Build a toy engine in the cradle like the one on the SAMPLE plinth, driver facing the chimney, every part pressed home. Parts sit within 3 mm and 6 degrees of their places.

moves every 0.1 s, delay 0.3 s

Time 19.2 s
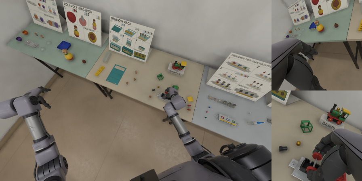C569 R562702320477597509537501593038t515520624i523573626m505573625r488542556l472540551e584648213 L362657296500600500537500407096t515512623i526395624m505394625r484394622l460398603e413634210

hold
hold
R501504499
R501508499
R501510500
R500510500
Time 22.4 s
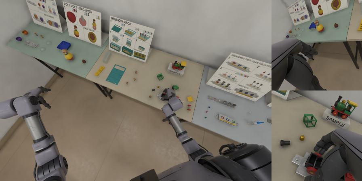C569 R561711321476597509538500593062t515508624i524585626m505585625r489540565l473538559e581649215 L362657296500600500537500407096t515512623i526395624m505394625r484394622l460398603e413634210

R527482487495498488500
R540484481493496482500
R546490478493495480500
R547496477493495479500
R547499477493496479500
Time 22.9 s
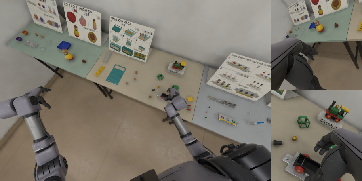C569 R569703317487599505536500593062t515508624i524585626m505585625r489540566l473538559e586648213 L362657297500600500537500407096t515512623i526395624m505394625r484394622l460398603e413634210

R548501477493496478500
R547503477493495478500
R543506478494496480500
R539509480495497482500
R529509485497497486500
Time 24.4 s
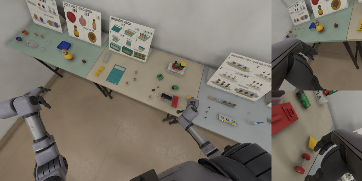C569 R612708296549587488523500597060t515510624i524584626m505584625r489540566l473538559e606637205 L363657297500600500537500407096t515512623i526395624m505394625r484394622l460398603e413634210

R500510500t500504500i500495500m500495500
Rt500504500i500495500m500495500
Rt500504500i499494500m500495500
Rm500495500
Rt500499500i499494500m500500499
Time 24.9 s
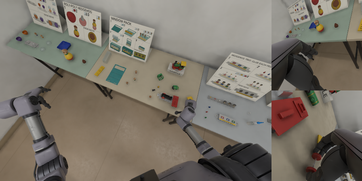C569 R612715296549587489522500597044t515517624i523577626m505576625r489540566l473538559e602640206 L362657297500600500537500407096t515512623i526395624m505394625r484394622l460398603e413634210

Rt500506499i500496499m500497499
R500502499t501521496i499490498m500491497r500500498l500500498
Rt503534490i499485496m500485495r500500497
Rt503536488i499483495m500483494r500500497l500500497
R500500499i499481495m500482494r500500497
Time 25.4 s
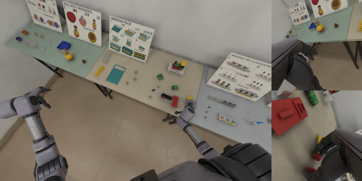C569 R612715296549587489522499597041t515518624i523573626m505573625r489540566l473538559e602640206 L363657297500600500537500407096t515512623i526395624m505394625r484394622l460398603e413634210

R500494499r500500497l500500498
R498486500t504531491i499483496m500483495r500500497l500500498
R491476505501501503500t503524494i499486497m500486496r500500497l500500498
R480469511502503508500r500501497l500501498
R470472516503504512500r500501497l500501498
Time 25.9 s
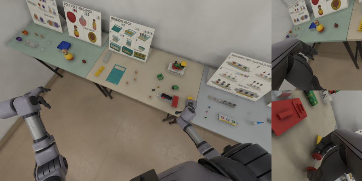C569 R612713296549587489523500597038t514520624i523573625m505573625r489540561l473538555e603639205 L362657296500600500537500407096t515512623i526395624m505394625r484394622l460398603e413634210

R465481519503504513500t503529492i499485497m500485495l500501498
R461488521504505515500t503528493i499486497m500486496r500501498l500501498
R460492521505505515500t503526493i499487497m500487496
R460496520505505515500r500502499l500501499
R461500520505505515500
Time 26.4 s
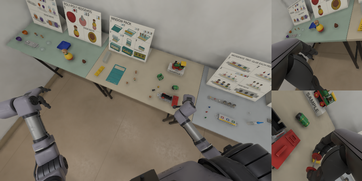C569 R597701303531595491528500596038t515519624i523573625m505573625r488541557l473539552e602640207 L362657296500600500537500407096t515512623i526395624m505394625r484394622l460398603e413634210

R464505519505505514500
R471508515504504511500
R483507508503502507500
R494505503
R500503500500500501500t503526493
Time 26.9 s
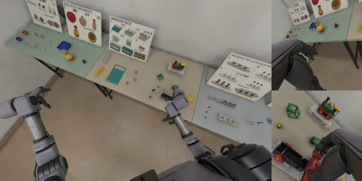C569 R576701314505600498537500593038t515519624i523573625m505573625r488543555l472540551e587647213 L362657297500600500537500407096t515512623i526395624m505394625r484394622l460398603e413634210

hold
hold
hold
R500503500
R500506500500499500500
R500509500
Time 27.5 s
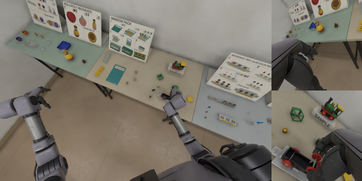C569 R573703316500600500539500592038t515519624i523573625m505573625r488543555l472540551e584648214 L363657296500600500537500407096t515512623i526395624m505394625r484394622l460398603e413634210

R501511500
R500511500
R500510500
R500510500
R500510500
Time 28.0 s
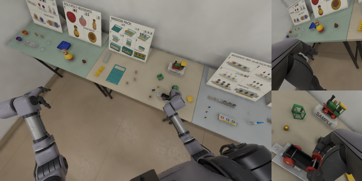C569 R573707316500600500538500593038t515519624i523573625m505573625r488543555l472540551e583648214 L362657296500600500537500407096t515512623i526395624m505394625r484394622l460398603e413634210

R500507500
R500504500
hold
hold
hold
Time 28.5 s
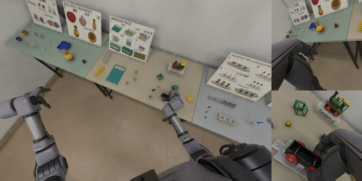C569 R573712316500600500538500593038t515519624i523573625m505573625r488543555l472540551e582649215 L362657296500600500537500407096t515512623i526395624m505394625r484394622l460398603e413634210

Rt502513498i499493499m500493499
Rt499500500i500499500m500499500
Rt500499500i500501500m500501500
hold
Rt500501500i500501500m500501500
Rt500500499i500501500m500501500
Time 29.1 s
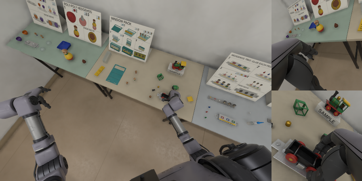C569 R573712316500600500538500593041t515517625i523573626m505573626r488543555l472540551e582649215 L363657297500600500537500407096t515512623i526395624m505394625r484394622l460398603e413634210

Rt500496500i500505500m500505500
Rt500492500i501508500m500508500r500498505l500499504
Rt500491500i501510500m500510500r500499505
Rr500499505l500499505
Rr500499505l500499504
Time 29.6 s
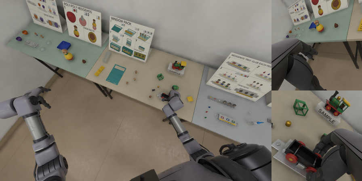C569 R573712316500600500538500593047t515515624i523577626m505577626r488543556l472540551e582649215 L362657296500600500537500407096t515512623i526395624m505394625r484394622l460398603e413634210

Rr500499505l500499504
Rr500499504
hold
R500497500
R500491500
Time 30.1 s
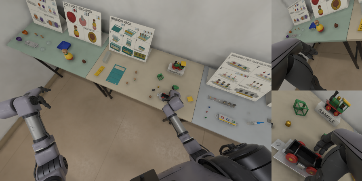C569 R573712316500600500538500593063t515507624i524586626m505586626r489541565l473538558e582649215 L362657296500600500537500407096t515512623i526395624m505394625r484394622l460398603e413634210

R500487500
R500486500
R501486498500494500500
R503485495500483500500
R506488492500475500500
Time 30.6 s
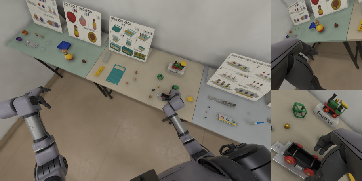C569 R573708316500600500538500593064t515507624i524586626m505586626r489540566l473538559e583648214 L363657297500600500537500407096t515512623i526395624m505394625r484394622l460398603e413634210

R507492491500473500500
R506495491500472500500
R505497491500472500500
R505498491500472501500
R506499491500472501500
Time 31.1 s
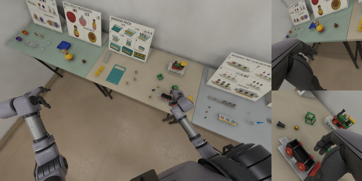C569 R575702312501600500501500600064t515507624i524586626m505586626r489540566l473538559e596643211 L362657296500600500537500407096t515512623i526395624m505394625r484394622l460398603e413634210

R506499491500472501500
R506500491500472501500
R506501491500472500500
R506501492500473500500
R506502492499472501500
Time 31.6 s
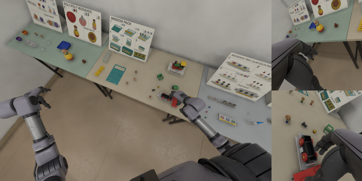C569 R578701307501600500450500587064t515507624i524586626m505586626r489540566l473538559e618631214 L362657296500600500537500407096t515512623i526395624m505394625r484394622l460398603e413634210

R506503492499471501500
R506504492499474500500
R505506493499477500500
R503507495500483501500
R502506498500491501500
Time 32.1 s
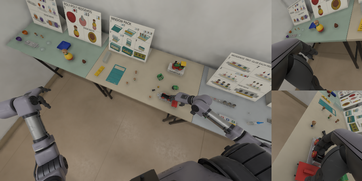C569 R581702303501600501414500551064t515507624i524586626m505586626r489540566l473538559e632619225 L363657297500600500537500407096t515512623i526395624m505394625r484394622l460398603e413634210

R501504499499497500500
hold
hold
R501500500500500500500
hold
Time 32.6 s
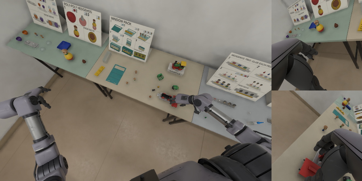C569 R582705301500600500405500531064t515507624i524586626m505586626r489540566l473538559e633618230 L362657297500600500537500407096t515512623i526395624m505394625r484394622l460398603e413634210

hold
R500508500t500505501i500497500m500496500
R500516500t500506501i500496500m500495500
R499518500500499500500t500506500i500496500m500495500
R500516500i500495500m500494500
R500512501t500503500i500495500m500494500
R500509500t500504500i500495500m500494500
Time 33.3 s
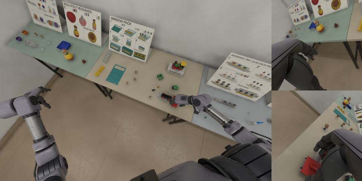C569 R582708301500600500405500531057t515511625i524583626m505583626r489540566l473538559e630621229 L362657296500600500537500407096t515512623i526395624m505394625r484394622l460398603e413634210

R500505500t500504500i500495500m500494500
Rt500504500i499494500m500494500
Rt500499500i499494500m500499500
Rt500501500i500499500m500498500
Rt501518497i499493498m500492497r500500499l500500499
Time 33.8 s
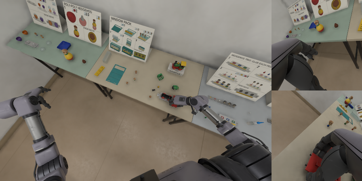C569 R582714301500600500405500530045t515516625i523576626m505575626r489540566l473538559e625626228 L362657297500600500537500407096t515512623i526395624m505394625r484394622l460398603e413634210

Rt503534491i499486496m500484494r500500497l500500497
Rt504544485i498479494m500479492
Rt505542485r500500497l500500498
R500499500t505542485i498478494m500478492r500500497l500500498
R500494500l500500498
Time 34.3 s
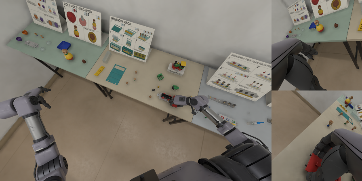C569 R582714301500600500405500530041t515517624i523573625m505573625r489540565l473538558e625626228 L363657297500600500537500407096t515512623i526395624m505394625r484394622l460398603e413634210

R499486501500502500500r500500497l500500498
R496477505500511500500
R491472509500520500500t506543484r500501497l500501498
R487477511500525500500
R485485513501527500500
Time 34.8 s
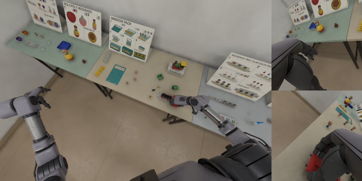C569 R582712301500600500405500532039t514518624i523572625m505572625r489540560l473538554e627624228 L362657296500600500537500407096t515512623i526395624m505394625r484394622l460398603e413634210

R485490513501529500500r500501499l500501499
R486493513501528500500
R486496513500528500500
R485497513500529500500
R485498513501529500500
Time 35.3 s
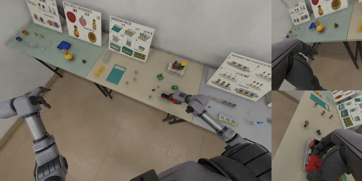C569 R576701307500600500429500570039t514518624i523573625m505572625r488542557l473539552e624626220 L362657296500600500537500407096t515512623i526395624m505394625r484394622l460398603e413634210

R485499513501529500500
R485500513500529499500
R486501513500528499500
R485502513500528499500
R486504512500528499500
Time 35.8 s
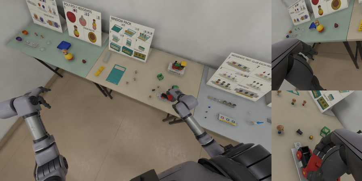C569 R568699314499600500474499597039t514518624i523573625m505572625r488542557l472540552e601642214 L363657296500600500537500407096t515512623i526395624m505394625r484394622l460398603e413634210

R487506511500525500500
R488508510500522500500
R492507507499514499500
R496505503499506499500
hold
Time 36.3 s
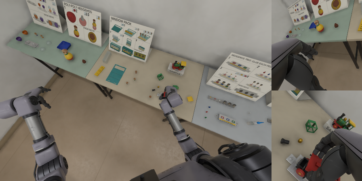C569 R561700320499600501525499597039t514518624i523573625m505572625r488542557l472540552e575650217 L362657296500600500537500407096t515512623i526395624m505394625r484394622l460398603e413634210

hold
hold
hold
R499504500500500499500
R498508500499501498500
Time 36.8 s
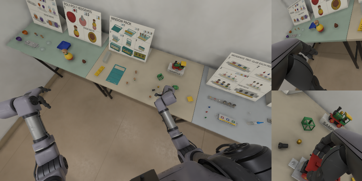C569 R559702322500600500537500593039t514518624i523573625m505572625r488542557l472540552e568651220 L363657296500600500537500407096t515512623i526395624m505394625r484394622l460398603e413634210

R498511500
R499511500
R501508499
R500505500
hold
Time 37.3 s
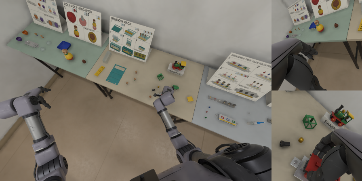C569 R559706322502600499538500592039t514518624i523572625m505572625r488542557l472540552e567651220 L362657297500600500537500407096t515512623i526395624m505394625r484394622l460398603e413634210

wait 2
Rt503523495i499489498m500489497
Rt500499500i500499500m500499500
Ri500501500m500501500
hold
Rt500501500i500501500m500501500
Rt500500499i500501500m500501500
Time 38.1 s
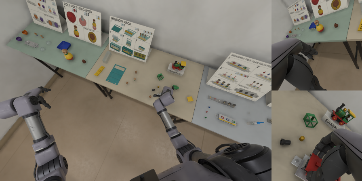C569 R559708322502600499538500592041t515517625i523573626m505573626r488542557l472540552e567651220 L363657297500600500537500407096t515512623i526395624m505394625r484394622l460398603e413634210

Rt500496500i500505500m500505500
Rt500494500i501508500m500508500r500499504l500499504
Rt501493500i501510500m500510500r500498506l501498505
Rt501496500i501506500m500506500r500498506l500498505
Rt500499500r500499505l500499504
Rr500500504
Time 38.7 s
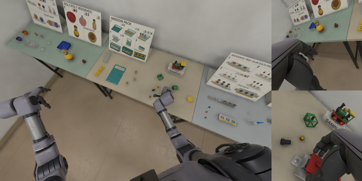C569 R559708322502600499538500592055t514511624i524581626m505581626r488541559l473539554e567651220 L362657296500600500537500407096t515512623i526395624m505394625r484394622l460398603e413634210

R500497500t500501500l500500502
R500492500
R502490500
R506489502501500501500
R518492506
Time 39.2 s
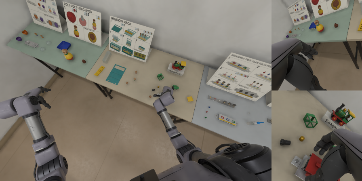C569 R559707322502600499538500592061t515509624i524585626m505585626r489540566l473537559e567651220 L362657296500600500537500407096t515512623i526395624m505394625r484394622l460398603e413634210

R534496512500501501500
R536501513500501501500
R522506508
R508509501
R501507499
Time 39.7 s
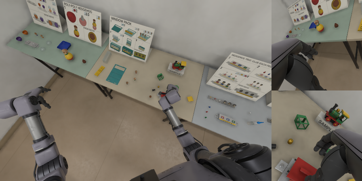C569 R569703326501600500539500592061t515509624i524585626m505585626r489540566l473537559e576651223 L363657297500600500537500407096t515512623i526395624m505394625r484394622l460398603e413634210

R501505499
R500506498501500499500
R500508496
R500510495
R500512494t500503501
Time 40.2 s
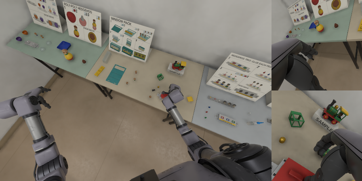C569 R572706327500600500539500592063t515507624i524585626m505585626r489540566l473537559e582650224 L363657297500600500537500407096t515512623i526395624m505394625r484394622l460398603e413634210

R500514494
R500515493
hold
Rt501504501
R501515493t501504501
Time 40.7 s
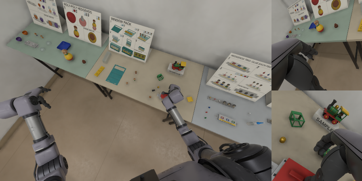C569 R572706327499600500538500592063t514507624i524585626m505585626r489540566l473537559e581650224 L363657297500600500537500407096t515512623i526395624m505394625r484394622l460398603e413634209

Rt501504501
hold
Rt501505501
R500510494t501501501i500504500m500504500
R500502497502500498500
R500494500502500499500
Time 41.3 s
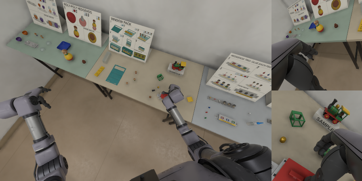C569 R572706327499600499538501592063t514507624i524585626m505585626r489540566l473537559e582650224 L363657297500600500537500407096t515512623i526395624m505394625r484394622l460398603e413634209

R500486501t501498500
R501482502501495497500t500497500
R504485504500484494500t500497499
R506490506499477493500t499498499
R508494506499475492500
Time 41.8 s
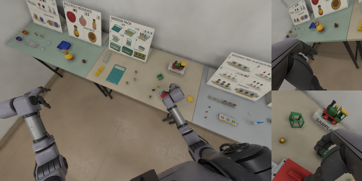C569 R572703327499600500538501592065t516508625i524589626m505589626r489540566l473537559e583650225 L362657296500600500537500407096t515512623i526395624m505394625r484394622l460398603e413634210

R507496506499474491500
R507498505500475492500
R507499506501475492500
R507499505502474492500
R507500505503474492500
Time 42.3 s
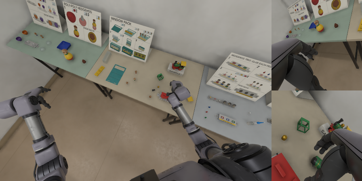C569 R576698329513599500499500600068t515505624i524589626m505589626r489540566l473537559e591647226 L363657296500600500537500407096t515512623i526395624m505394625r484394622l460398603e413634210

R508501504503475493500
R508501504503475493500
R508501505504475494500
R508502504505475494500
R509502504506474494500
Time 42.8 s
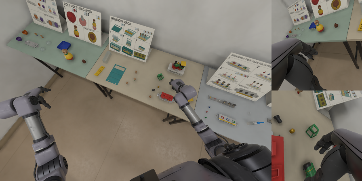C569 R580698333525596514453500588068t515505624i524589626m505589626r489540566l473537559e603643228 L362657296500600500537500407096t515512623i526395624m505394625r484394622l460398603e413634210

R509503504507474495500
R509504504507474496500
R510506504507475497500
R510507505507474497500
R510509504507475498500
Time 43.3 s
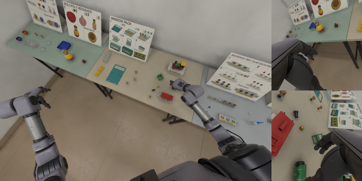C569 R585698336524590536417500556068t515505624i524589626m505589626r489540566l473537559e615635231 L362657297500600500537500407096t515512623i526395624m505394625r484394622l460398603e413634210

R509510504506478499500
R506510503505484499500
R502507502503492500500
R500505501
R500502500499499500500
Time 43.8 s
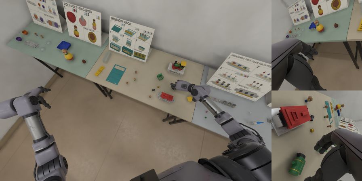C569 R589702339508583555401500514068t515505624i524589626m505589626r489540566l473537559e624627239 L363657296500600500537500407096t515512623i526395624m505394625r484394622l460398603e413634210

hold
hold
hold
R500510499t500504500i500497500m500497500
R500519498t500506500i500496500m500495500
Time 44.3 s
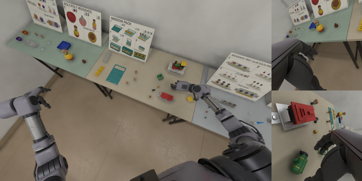C569 R590704340504582557400500506068t515505624i524589626m505589626r489540566l473537559e623627241 L363657297500600500537500407096t515512623i526395624m505394625r484394622l460398603e413634210

R499521498i500496500m500495500
R500518499t500505500i500496500m500495500
R500514500t500504500i500495500m500495500
R500510500t500504500m500495500
R500505500t500504500i500495500m500494500
